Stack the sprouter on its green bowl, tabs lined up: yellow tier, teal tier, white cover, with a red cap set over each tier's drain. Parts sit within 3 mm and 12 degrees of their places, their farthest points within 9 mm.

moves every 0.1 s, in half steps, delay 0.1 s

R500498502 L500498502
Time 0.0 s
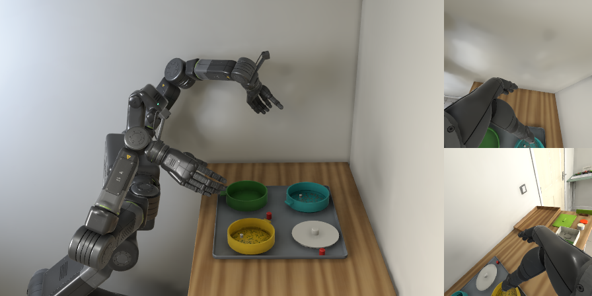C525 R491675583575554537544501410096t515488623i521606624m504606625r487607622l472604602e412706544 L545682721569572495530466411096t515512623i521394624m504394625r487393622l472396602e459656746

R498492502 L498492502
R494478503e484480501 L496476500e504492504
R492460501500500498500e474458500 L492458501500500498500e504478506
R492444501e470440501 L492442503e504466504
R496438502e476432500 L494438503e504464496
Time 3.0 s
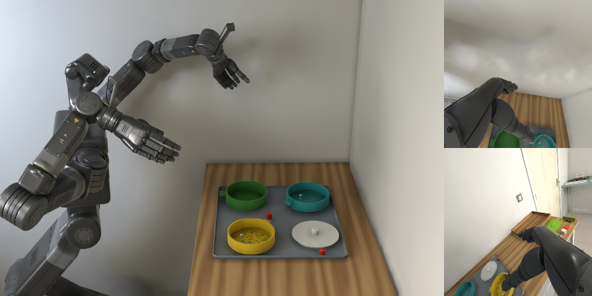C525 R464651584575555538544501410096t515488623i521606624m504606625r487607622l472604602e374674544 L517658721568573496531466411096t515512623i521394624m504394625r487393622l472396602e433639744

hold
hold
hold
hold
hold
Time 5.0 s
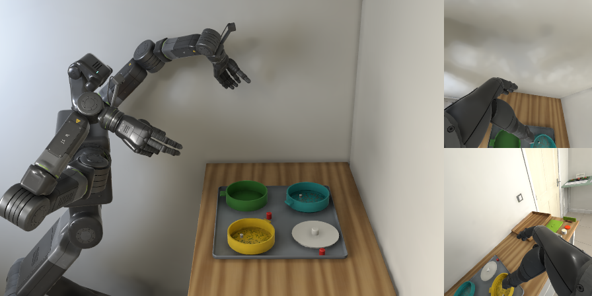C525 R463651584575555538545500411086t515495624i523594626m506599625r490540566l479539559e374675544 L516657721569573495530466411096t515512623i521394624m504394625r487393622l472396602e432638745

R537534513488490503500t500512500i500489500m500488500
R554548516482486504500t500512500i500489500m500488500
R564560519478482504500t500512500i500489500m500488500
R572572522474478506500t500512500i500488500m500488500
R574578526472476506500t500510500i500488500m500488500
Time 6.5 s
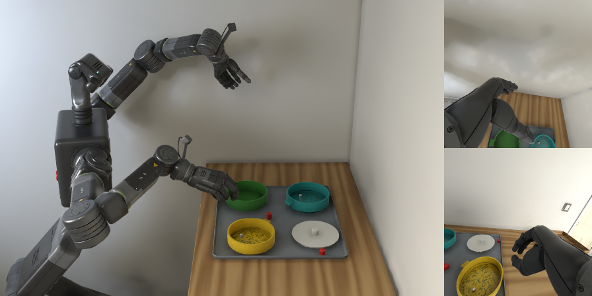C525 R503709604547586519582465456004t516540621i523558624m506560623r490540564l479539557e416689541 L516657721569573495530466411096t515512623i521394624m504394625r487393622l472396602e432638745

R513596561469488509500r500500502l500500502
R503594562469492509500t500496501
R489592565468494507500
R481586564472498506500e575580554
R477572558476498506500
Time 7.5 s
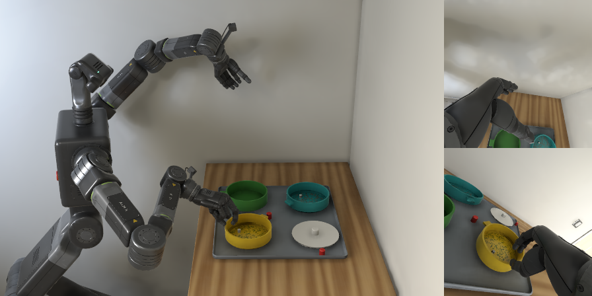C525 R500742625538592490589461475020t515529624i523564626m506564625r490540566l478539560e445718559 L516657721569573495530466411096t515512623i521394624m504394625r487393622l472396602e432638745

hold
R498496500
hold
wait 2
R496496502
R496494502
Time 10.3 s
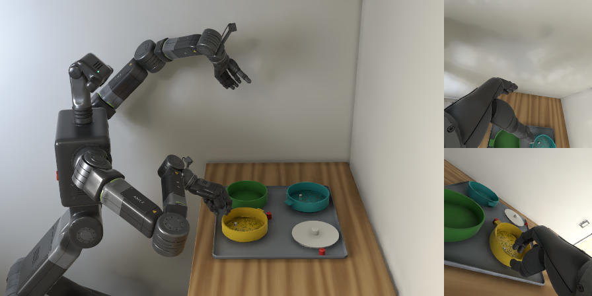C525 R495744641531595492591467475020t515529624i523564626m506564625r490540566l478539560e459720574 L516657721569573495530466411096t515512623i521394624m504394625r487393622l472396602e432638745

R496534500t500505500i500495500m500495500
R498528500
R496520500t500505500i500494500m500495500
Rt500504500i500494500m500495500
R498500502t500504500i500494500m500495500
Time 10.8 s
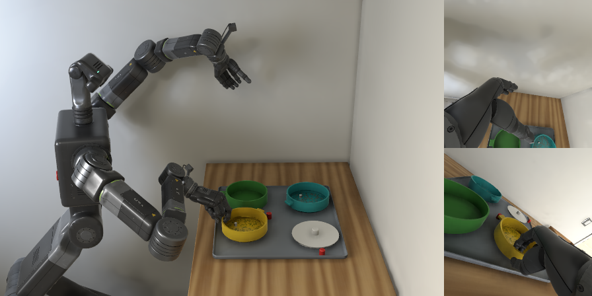C525 R495750641531595491591467475009t515534624i524558626m507559626r490540566l478539560e457722573 L516657721569573495530466411096t515512623i521394624m504394625r487393622l472396602e432638745

Rt500504500i500497500m500500499
Rt500504500i500500499m500502499
R496498502t500504500m500502500
Rt500501499i500497499m500499500
R498496502t500505498i499494499m500497499r500500499l501500499
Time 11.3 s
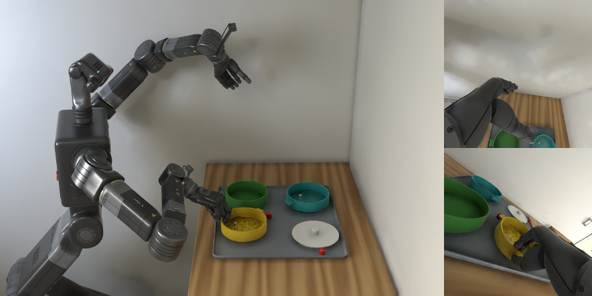C525 R495751641531595491591468475003t515539625i524556625m507558625r490540566l478539560e457722573 L516657721569573495530466411096t515512623i521394624m504394625r487393622l472396602e432638745

R500488502500498500500t501506497i499493498m499496498r500500497l501500497
R502474500500494500500
R506454499500488500500t501508497r500500497l501500497
R512440503500482500500t501509497i499495498m500497499r500500497
R521434508502472498500i498494498l500500498e493452470
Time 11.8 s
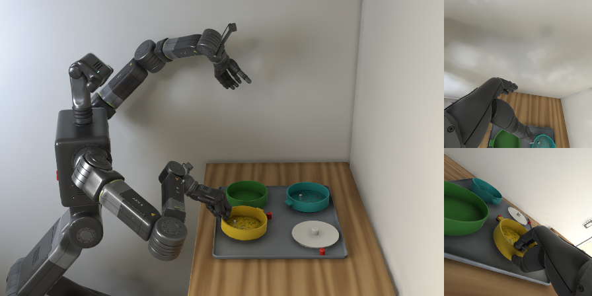C525 R496745641531595493593468480001t515539624i524554625m506556624r490540562l479539556e457718571 L516657721568573495530466411096t515512623i521394624m504394625r487393622l472396602e432638745

R527438512502464498500t501510497i498493498r500500497l500500498
R529450514502458498500t502511496m500494497l500500498
R527462516502458498500t502512496i498493497m500493497r500501497l500501498
R526474518502458498500i498492497l500501498
R524482520502458498500
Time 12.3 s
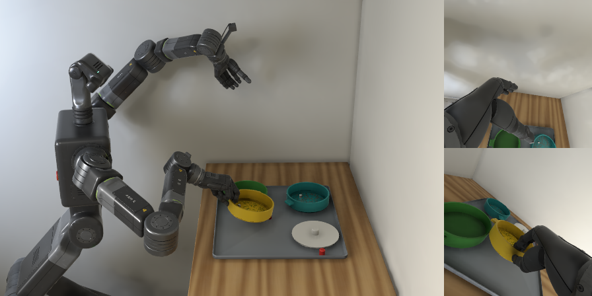C525 R503734644532595504594467509001t514540624i523554625m507557625r490540558l479540553e452709562 L516657721569573495530466411096t515512623i521394624m504394625r487393622l472396602e432638745

R522488520502456498500r500501499l500501499
R520490518502456498500
R517492517504458498500
R516496519504458498500r499501499l500501499
R516498519502456498500
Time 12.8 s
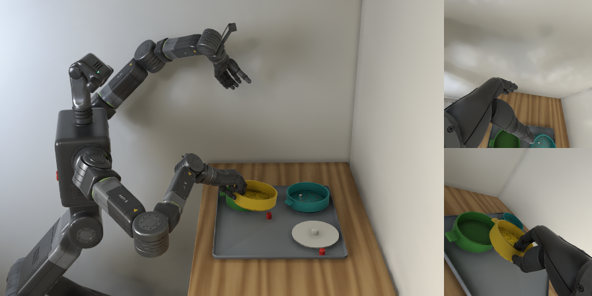C525 R508732649530594516585466541000t514540624i523553625m507557625r490542557l478541552e447706557 L516657721569573495530466411096t515512623i521394624m504394625r487393622l472396602e432638745

R516498519502456498500
R516496519502458500500
R516498519502458500500
R516498519502456498500
R516500519502456498500
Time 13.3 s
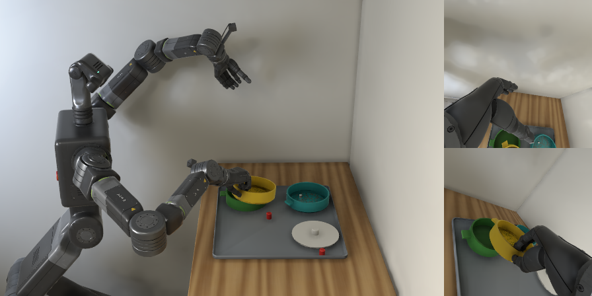C525 R512732654522594527565466568000t514540624i523553625m507557625r490542556l478542551e448705557 L516657721569573495530466411096t515512623i521394624m504394625r487393622l472396602e432638745

R515500517502456498500
R515500517502458498500e524504522
R514498519504458498500
R514500519502458498500
R514500521504456498500t503512496i499494498m499493496r500501500
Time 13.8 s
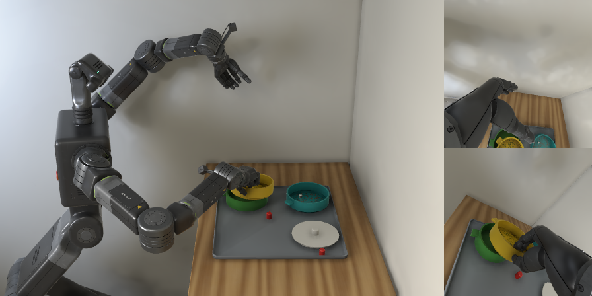C525 R516733658512593534537464585000t514540624i523553625m507556625r490542556l478542551e454707563 L516657721569573495530466411096t515512623i521394624m504394625r487393622l472396602e432638745

R514500521502456498500
R514500521502456498500
R514500519502456498500
R514502519502456498500
R514502519502458498500
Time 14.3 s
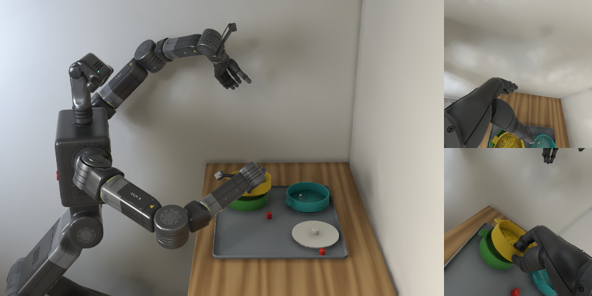C525 R520733663500592538504462592000t515540624i524554626m506556624r490543556l478542551e463712577 L516657721569573495530466411096t515512623i521394624m504394625r487393622l472396602e432638745

R514504521502458498500
R514504519502458500500
R511504517500464500500
R507504513500472500500
R503504508500480498500
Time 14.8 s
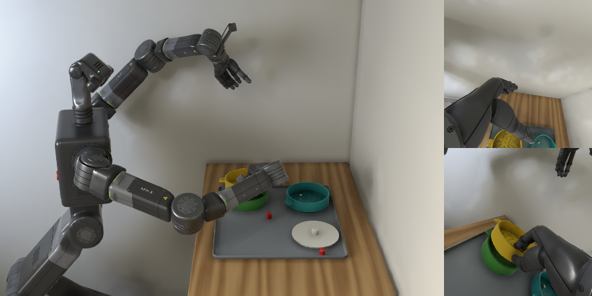C525 R523735667487592537474461588000t515540624i524554626m506556624r490543556l478542551e472711594 L516657722568573495530466411096t515512623i521394624m504394625r487393622l472396602e432638745

R500502502500486498500
R500500500
R498500502500496500500
R498500502
R498498502500498500500
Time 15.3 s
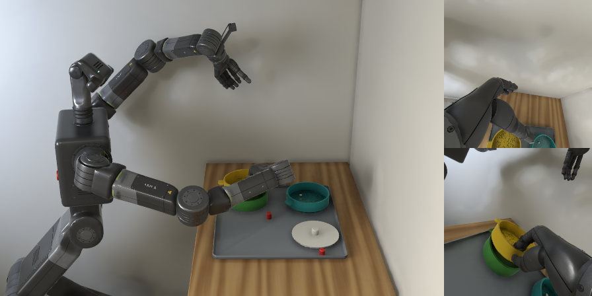C525 R523736667485592536465461585000t515540624i524554626m506556624r490543556l478542551e474710598 L516657721569573495530466411096t515512623i521394624m504394625r487393622l472396602e432638745

hold
hold
hold
R498500500502502502500t501512496i498492497
R500504498506504505500
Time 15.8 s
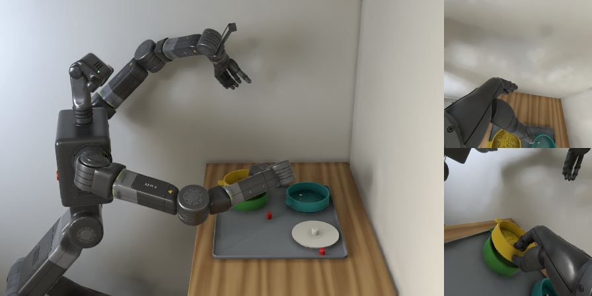C525 R524736667485592536465461585000t515540624i524554626m506556624r490543556l478542551e474710599 L516657721569573495530466411096t515512623i521394624m504394625r487393622l472396602e432638745

R502508496511506507500
R503512494511506509500
R502514496
R500514500e500502502
R498510502502500500500
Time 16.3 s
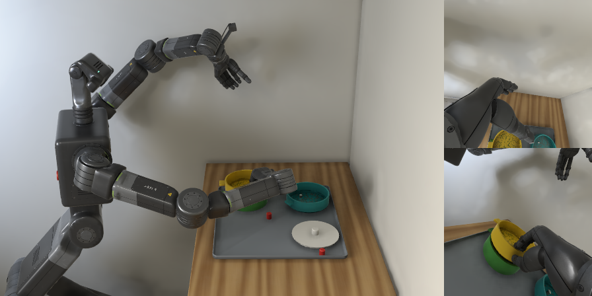C525 R525739666481589542470454584000t515539624i523554626m506556624r490543556l478542551e473713599 L516657721568573495530466411096t515512623i521394624m504394625r487393622l472396602e432638745

R498510500
R496504500
hold
hold
hold
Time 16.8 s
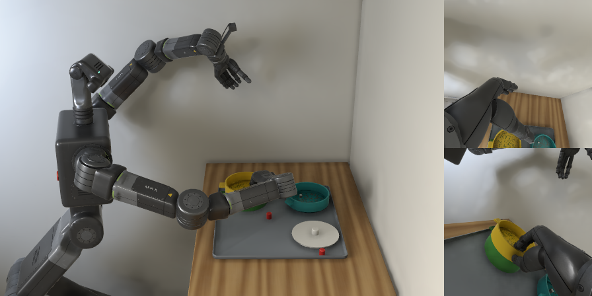C525 R524742666481589542470454584000t515539624i523554626m506556624r490543556l478542551e473713598 L516657721569573495530466411096t515512623i521394624m504394625r487393622l472396602e432638745

R498500502t501506498i499496498m500497498
Rt501500500i500499500m500499500
Rt500499500i500501500m500501500
Rt500498500i500501500m500501500
R496500500t500498500i500502500m500502500
R496498500t500497500i500503500m500503500
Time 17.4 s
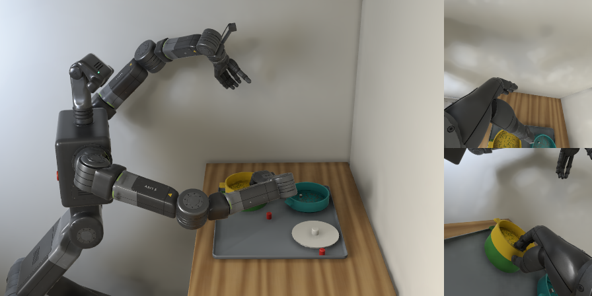C525 R525742666481589542470454584004t515537624i523555626m507558625r490543556l478542551e473713599 L516657721569573495530466411096t515512623i521394624m504394625r487393622l472396602e432638745

R496492500498504500500t500495500i500507500m500505500r500498503l501499503
R496482502496508498500m500503500r500497504l500499503
R496472502492516497500i500503499r500498506l501498506
R496464500490522497500r500500504l500499503
R498460498488530497500r500500502l500500503
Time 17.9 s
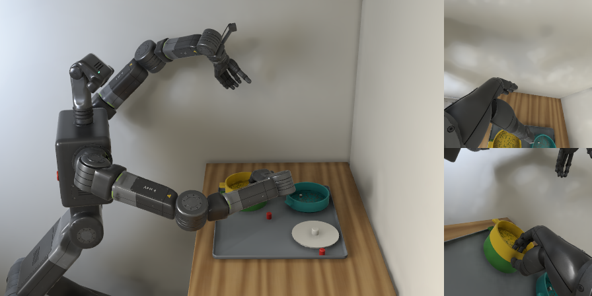C525 R525739666485590540476457587014t514532624i523562625m507562625r490540562l478540556e472712593 L516657721568573495530466411096t515512623i521394624m504394625r487393622l472396602e432638745

R500460498486534495500t500496500i500504500m500503500r500500502l500500502
R502462496486536495500t500493501i500507501m500506501r500500502
R503468494486538495500r500500502
R507478487486538495500r500500502l501500501
R511488485486536495500m500501500e485474465
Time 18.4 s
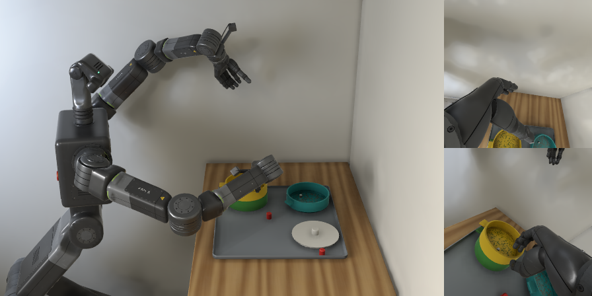C525 R526731664499595532501468595026t514526625i523568626m507567626r490540565l478540558e468707582 L516657721569573495530466411096t515512623i521394624m504394625r487393622l472396602e432638745

R514498481486536495500e485474469
R518508476486536495500l500499501
R518516474486536495500
R518524476484536495500
R516530481484538495500
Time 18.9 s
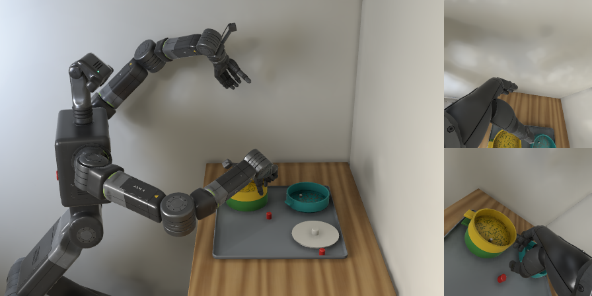C525 R531733658510598519529479593028t514525625i523568626m507568626r490540566l478539560e465703575 L516657721569573495530466411096t515512623i521394624m504394625r487393622l472396602e432638745

R515534483484538495500
R509538487484536495500
R505540492484536495500
R504538498486534495500
R502534500490528497500e507498507
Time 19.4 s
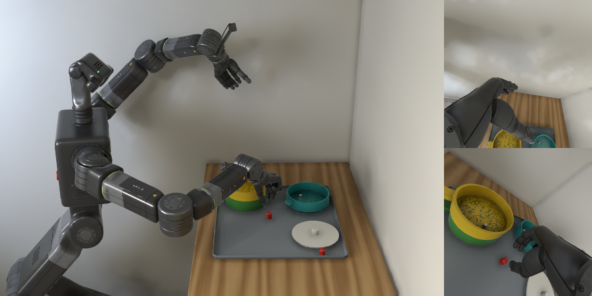C525 R534742654516599501556490582028t514525625i523568626m507568626r490540566l478539560e464702574 L516657721569573495530466411096t515512623i521394624m504394625r487393622l472396602e432638745

R498524502492520497500
R498514502494514499500
R496506502
hold
hold
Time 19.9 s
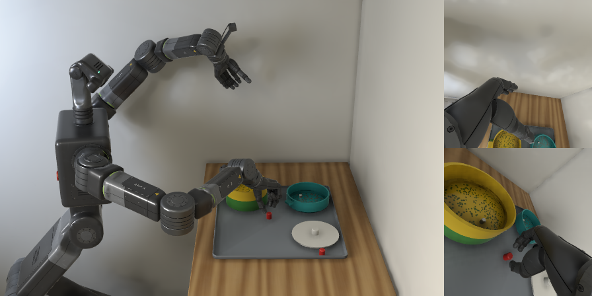C525 R535747654517598494566493574028t514525625i523568626m507568626r490540566l478539560e465702575 L516657721569573495530466411096t515512623i521394624m504394625r487393622l472396602e432638745

hold
R498504502
R498510502
R498522502
R498526500t501505500i500496500m500497500
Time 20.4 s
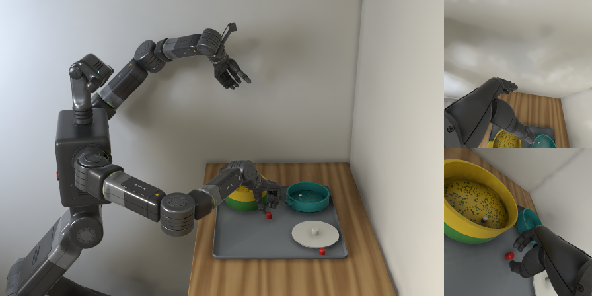C525 R535750654517598494566493575028t514525625i523568626m507568626r490540566l478539560e465703575 L516657721569573495530466411096t515512623i521394624m504394625r487393622l472396602e432638745

R498526500t501507500i500494500m500494500
R498518500i500493500
R498508502t500506500i500493500m500494500
Rt500506500i500493500m500494500
Rt500501499i500493499m500494499
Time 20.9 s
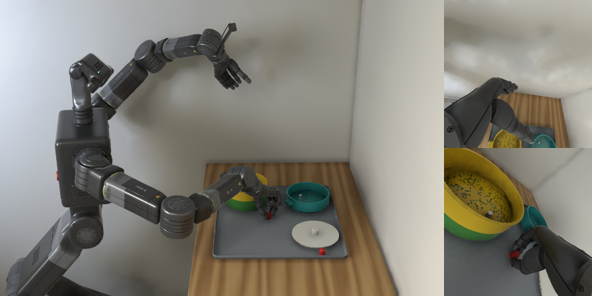C525 R535754654517598494566493575012t515533625i524560626m507560626r490540566l478539560e465705576 L516657721569573495530466411096t515512623i521394624m504394625r487393622l472396602e432638745

Rt500505498i500497499m500498499
R498500500t501509497i499498498m499498498r500500497l501501498
Rt501509498
Rt501507498m500499499r500500497l501500497
R498492500m500498499r500501497l500500498
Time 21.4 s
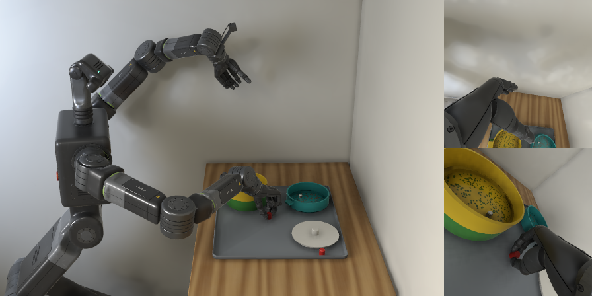C525 R535754654517598494566493575011t515533625i523559625m506560625r490540563l479540557e465705576 L516657721569573495530466411096t515512623i521394624m504394625r487393622l472396602e432638745

R498484502500504500500l500500498
R498468502500508498500t501505499
R496448502500512498500
R494426504500516500500
R489408513500522500500
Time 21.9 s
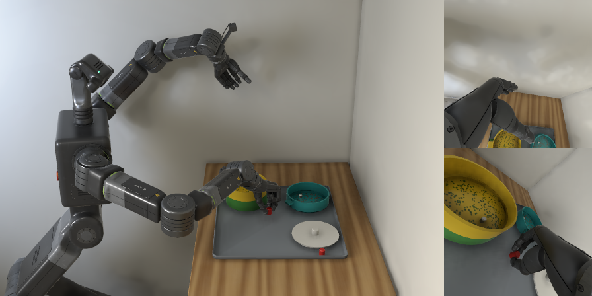C525 R535746654517598492572493569012t515533625i523559625m506560625r490541561l479540555e465702575 L516657721569573495530466411096t515512623i521394624m504394625r487393622l472396602e432638745

R476404528500528500500e518456523
R458414548498534500500
R441438567498534500500
R431468580498532500500
R434498576500530500500t501506498m500497499r500500499l500501499
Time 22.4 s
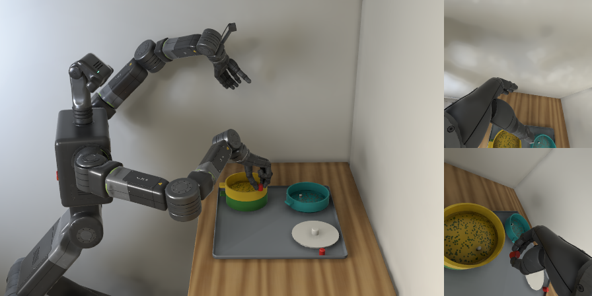C525 R525729665514598488587493549012t515533625i523559625m506560625r490541561l479540555e471694585 L516657722569573495530466411096t515512623i521394624m504394625r487393622l472396602e432638745

R445522561500528500500t501507498i500496499
R463536539500522500500
R478538522500516500500r500501499l500500499
R491530511500510500500i499497499
R494522504500506500500t500505499e503504510
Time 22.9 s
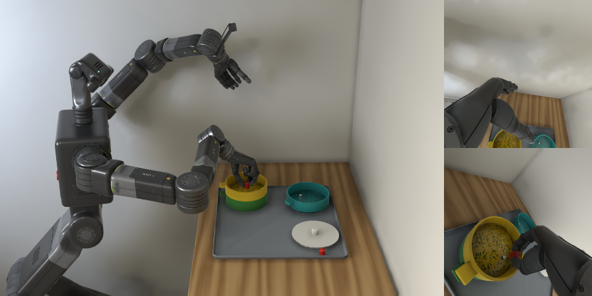C525 R517736674512598486594493533011t515534624i524559625m506560625r490542559l478541554e475697595 L516657722568573495530466411096t515512623i521394624m504394625r487393622l472396602e432638745

R498514502500504500500r500500501l501500500
R498506500m500498499l501500501
R498502500500502500500
R498502500
hold
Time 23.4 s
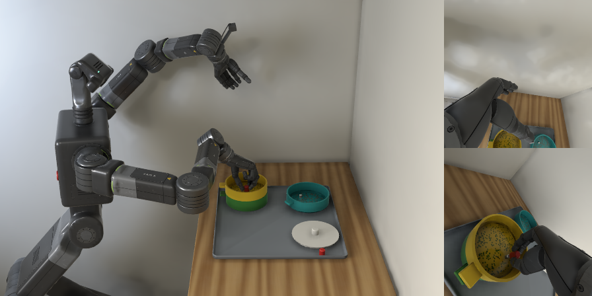C525 R517738674512598486595493531011t515533625i524559625m506560625r490542560l479540555e475698595 L516657722569573495530466411096t515512623i521394624m504394625r487393622l472396602e432638745

hold
hold
R496502502498500498500
R494506504496500498500
R494512504494500499500
R496512504
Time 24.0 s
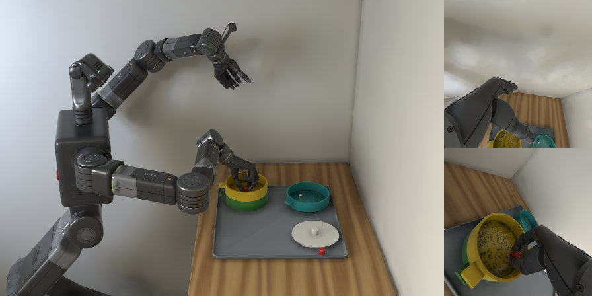C525 R516740675513598484595493531011t515533625i524559625m506560625r490542560l479540555e475698596 L516657722569573495530466411096t515512623i521394624m504394625r487393622l472396602e432638745

R498514502
R498514500
R498512500t502506498
R498510500
R498506500
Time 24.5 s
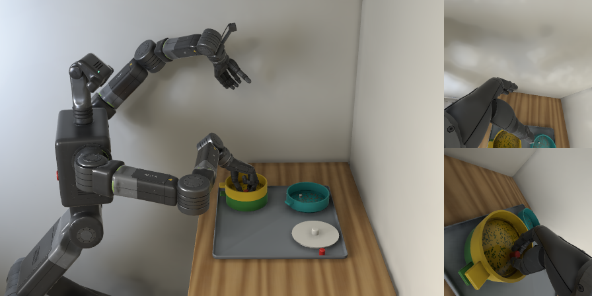C525 R516743675513598483595493531011t515533624i524559625m506560625r490542560l479540555e475700597 L516657721569573495530466411096t515512623i521394624m504394625r487393622l472396602e432638745

hold
hold
hold
R498500500t500503500i500499500m500499500
Rt500499500i500499500m500499500
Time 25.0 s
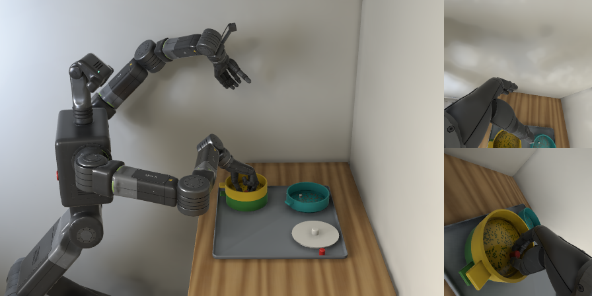C525 R516744675513598483595493531012t515533624i524559625m506560625r490542560l479540555e475700596 L516657722569573495530466411096t515512623i521394624m504394625r487393622l472396602e432638745

Ri500501500m500501500
Rt500498500i500502500m500502500
Rt500498500i500503500m500503500
Rt500497500i500503500m500503500
R498488502502498500500i500504500m500503500r500500502l500500502
